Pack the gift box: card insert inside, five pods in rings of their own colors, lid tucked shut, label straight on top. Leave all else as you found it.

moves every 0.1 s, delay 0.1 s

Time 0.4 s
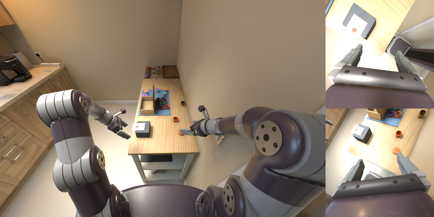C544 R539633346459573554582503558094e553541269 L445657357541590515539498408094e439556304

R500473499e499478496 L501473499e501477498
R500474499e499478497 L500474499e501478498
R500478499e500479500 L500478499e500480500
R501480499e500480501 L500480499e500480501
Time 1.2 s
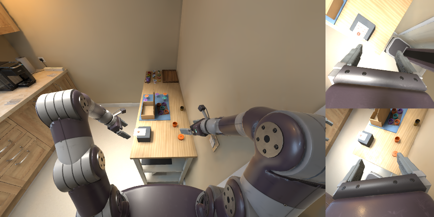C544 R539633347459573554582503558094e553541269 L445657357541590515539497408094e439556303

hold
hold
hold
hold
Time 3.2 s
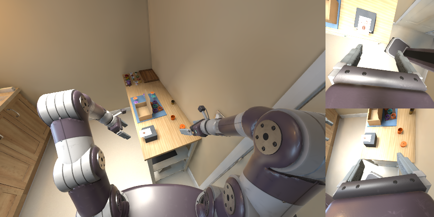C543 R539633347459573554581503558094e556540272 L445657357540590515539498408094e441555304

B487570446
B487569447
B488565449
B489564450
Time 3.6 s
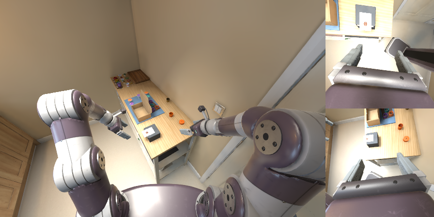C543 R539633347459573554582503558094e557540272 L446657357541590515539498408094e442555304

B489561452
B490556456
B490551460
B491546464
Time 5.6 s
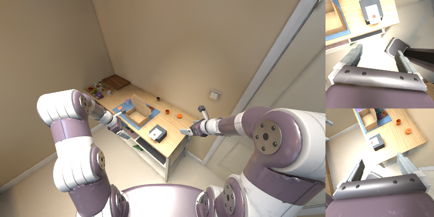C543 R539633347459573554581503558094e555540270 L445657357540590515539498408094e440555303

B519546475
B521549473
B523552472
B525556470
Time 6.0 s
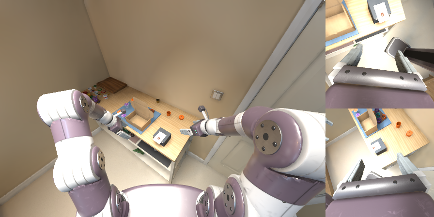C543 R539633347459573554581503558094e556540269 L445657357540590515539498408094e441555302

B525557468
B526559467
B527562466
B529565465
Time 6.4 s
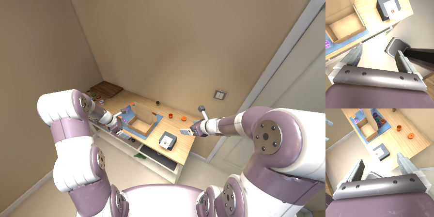C544 R539634347459573554582503558094e556540269 L445657357540590515539498408094e441555302

B529565465
B530566463
B530567463
B530567463
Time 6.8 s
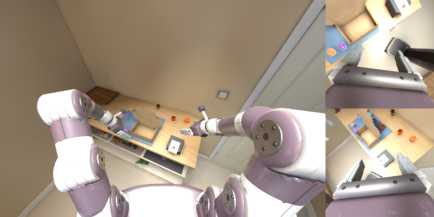C543 R539633347459573554582503558094e553540270 L445657357541590515539498408094e439555304

B529567463
B529566464
B529566464
B529565464
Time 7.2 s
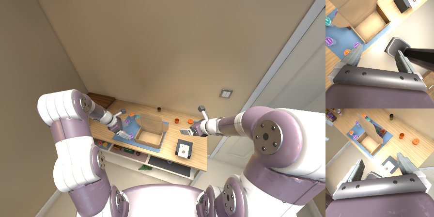C544 R539633347459573554582503558094e557540269 L446657357541590515539497408094e442555302

B528563465
B528562466
B526559468
B525556469
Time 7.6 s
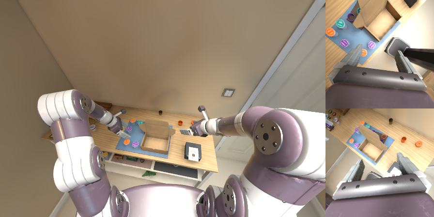C544 R539634347459574554582503558094e557540269 L446657357541590515539497408094e442555302

B524554470
B522552472
B520548474
B519544476
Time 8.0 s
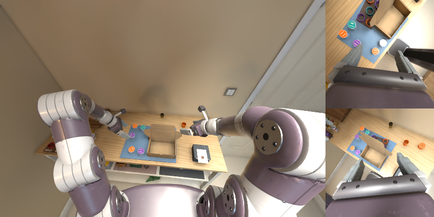C544 R539634346459574554582503558094e556540269 L446658357541590515539497408094e441555302

B518540478
B516537480
B514532482
B512528485
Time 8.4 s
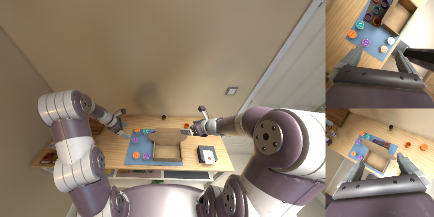C544 R540634346459574554582503558094e556540269 L446658357541590515539497408094e441555302

B510524487
B507519490
B505514492
B504509495
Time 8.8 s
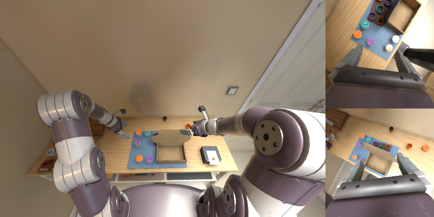C544 R540634346459574554582503558094e555540269 L446658356541590515539497408094e440555303

hold
hold
hold
hold
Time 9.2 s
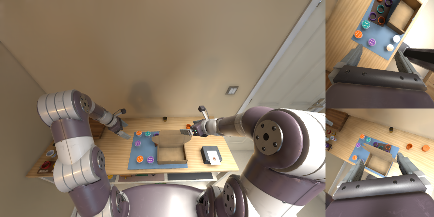C544 R539634346459574554582503558094e553540269 L446657357541590515539497408094e439555304

hold
hold
hold
hold
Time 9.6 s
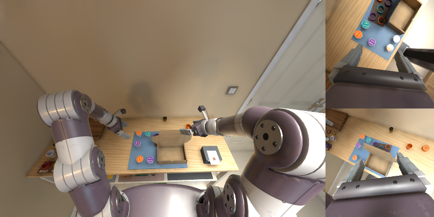C544 R539634347459574554582503558094e553540269 L445657357541590515539497408094e439555304

hold
R506502504500496496472 L504502494500506502470
R510505510500490491500 L507505490499513504500
R513508513501484486500 L510508489499520508500
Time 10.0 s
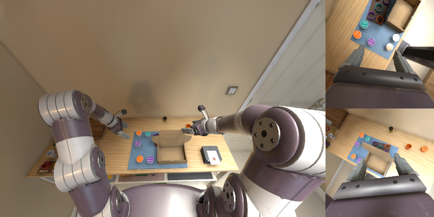C543 R541634348460575552579500562066e554540271 L446658356540591512533498406068e439555305

R514509514502479481500 L510510488500527511500
R515509513503476478500 L509510487501532512500
R514508511503475476500 L507509487502534513500
R512508510503474475500 L506508488502535513500
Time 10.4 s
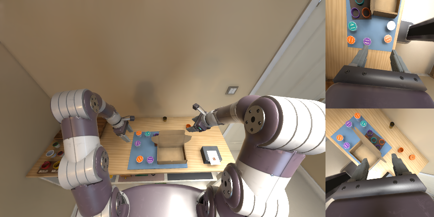C544 R547639354468585542551478583066e555542279 L450663350526597498491501400064e444556306

R511507509504474475500 L505508489502535512500
R512507509504474475500 L504509490502535511500
R511507510504474475500 L504509491502535510500
R511507510505474476500 L504509493502535509500
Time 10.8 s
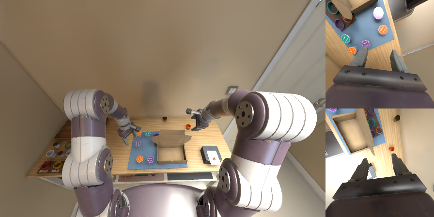C544 R552643359486592537502463593066e554543285 L452667346505600493441497419064e452556307

R511507509505473476500 L505509493502536509500
R510507509505472477500 L505509493503536508500
R510507510505471478500 L505509494503536507500
R509508510506471479500 L505510495502536505500
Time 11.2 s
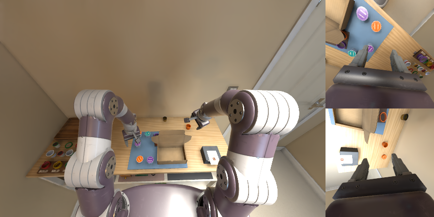C544 R556646363500591540457464583066e553545289 L454671344491600498411491456064e458556307

R508507510506472481500 L505510495501535504500
R506506507505477486500 L505508496501528502500
R505504504504483491500 L504505496501520500500
R505502504503486493500 L503504496501516500500
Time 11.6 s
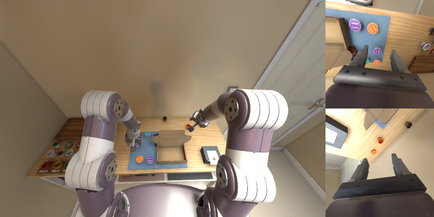C544 R560650368506586550418476551066e553547293 L457676342486599507401485508064e462557307

R504502504502486493500 L503505496501515500500
R504504505503483493500 L504507497501519499500
R504507507504477493500 L506510496502528497500
R504508508504472493500 L509513494502534494500
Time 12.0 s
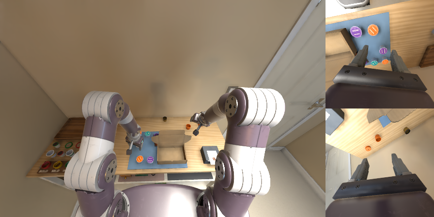C544 R561652371502583555405484528066e555548296 L459679342489599512408486536064e462558308

R504508507504471494500 L511513493503536491500
R503508508505471495500 L511514493504535488500
R502508507505470495500 L512514493504533485500
R502508506504468496500 L509513493504531483500
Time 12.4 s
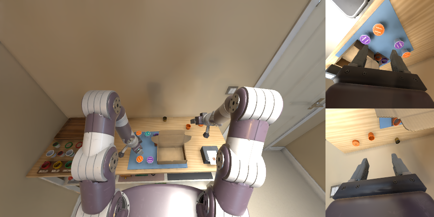C544 R563656375483580557402492483066e561552302 L463685339512598517439494579064e457560313

R502509505503467496500 L502510495504528481500
R502509504502467496500 L488503499504521484500
R502509503501466496500 L468495506502510492500
R502509501499466495500 L459490517
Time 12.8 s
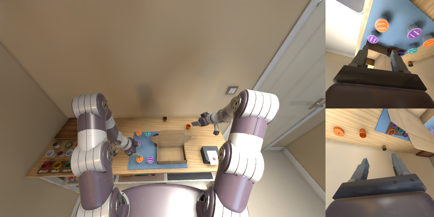C544 R564660378461580546422498437066e570559309 L461688338540591512471500596064e443568318

R503509500498467493500 L464491529
R505509499498468492500 L478495541
R505509500497470492500 L496500548
R504507500497475493500 L510503550
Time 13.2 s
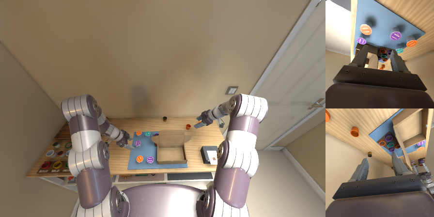C544 R566664378452585520462501407066e575568317 L449685353541591512471501596064e434569318

R503505499498482495500 L519504548
R502502499499489497500 L527506543
L535508535
L542509526
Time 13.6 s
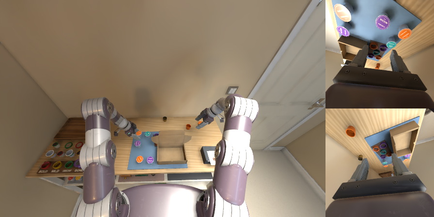C544 R567667378455589506486500401066e574575321 L458688372540591511471501596064e441578325

R500499498 L548510518
L551511512
L552512509
L551512507
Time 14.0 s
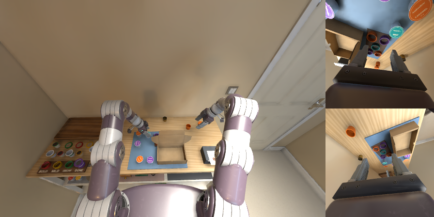C544 R567667378455589507485500401066e574575321 L478693380540591511471501596064e454585331

L552511506
L550514505
L543519505
L532521504
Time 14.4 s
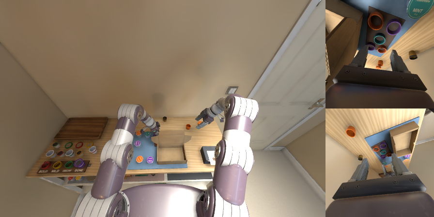C544 R567667378455589507485500401066e574575321 L500700383540591511471501596064e467592333

R499499499500500499500 L517520501
L506515499
L501507499
hold
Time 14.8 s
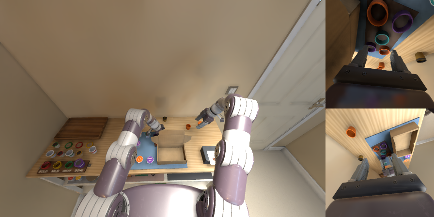C544 R567667378455589507485500401066e573574321 L506708384540591511471501596064e473601334

hold
hold
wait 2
R497498498 L499498498
L499498497
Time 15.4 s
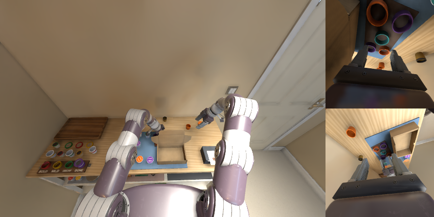C544 R567667378455589507485500401066e573574321 L506708384540591512471500596064e473602334

R498498498
hold
L499499499
L499500499
L500507500
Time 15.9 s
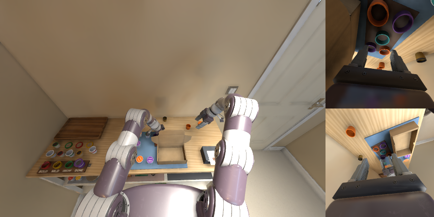C544 R567666378455589507485500401066e573574321 L506708384540591512471500596064e473601334

L501516502
L501524502
L501528502501500500500
L500525501
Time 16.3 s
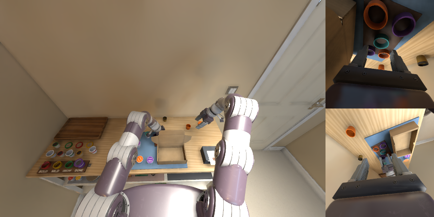C544 R567666378455589507485500401066e573574321 L507714385540591512471500596064e474608335

L500519499
L499510498
hold
hold
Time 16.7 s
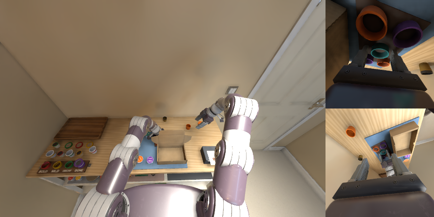C544 R567666378455589507485500401066e573574321 L507723385540591512471500596064e474616335

hold
L499499499500500499497
L499499499500500499496
L499499499500500500497
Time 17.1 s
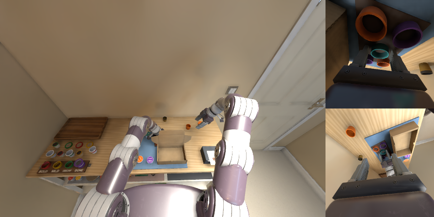C544 R567666378455589507485500401066e573574321 L507723385541590512471500596060e474617336

hold
L500499498500500500497
hold
L499499499500500500497
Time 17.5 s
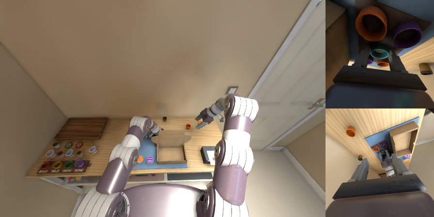C544 R567666378455589507485500401066e573574321 L507723385541591512471500596055e474617336

hold
L499499499500500500497
hold
L499498498501500500497
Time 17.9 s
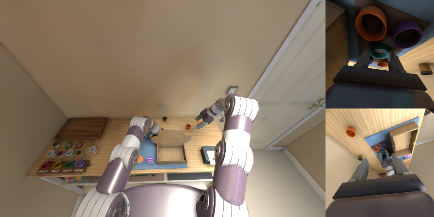C544 R567666378455589507485500401066e573574321 L507723385540591512471500596049e474617336

hold
L499498499
L499491499
L499480499
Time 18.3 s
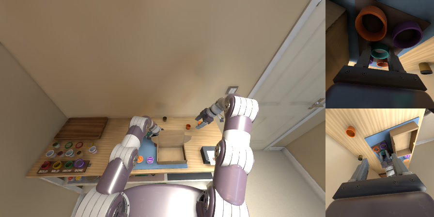C544 R567666378455589507485500401066e573574321 L507723385540591513471499596048e474616336

L497466499
L493457499
L478462499499502500500
L461476498499503500500
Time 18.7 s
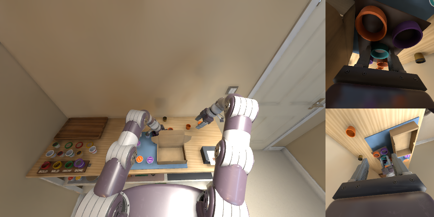C544 R566666378455589506485500401066e573574321 L505708385540591513471499596048e473604335

L450490499500503499500
L446500499500503499500
L445504499499503500500
L446505499499503501500
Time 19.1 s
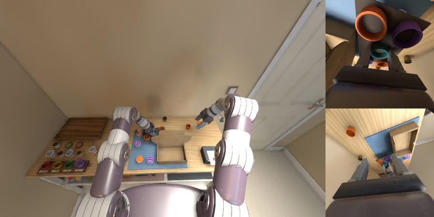C544 R567666378455589506485500401066e573574321 L484705385542590511476500597048e460598335

L446504497500503500500
L447504494500503500500
L450502484500504501500
L457500472500504501500
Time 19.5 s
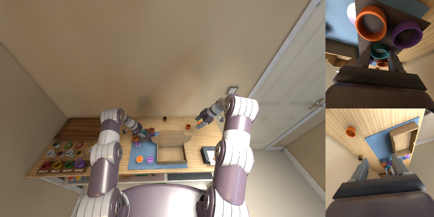C544 R567666378455589507485500401066e573574321 L460707383542590508481500598048e445601335

L471497460500503500500
L486495450500503500500
L499494446
L509493445499502501500
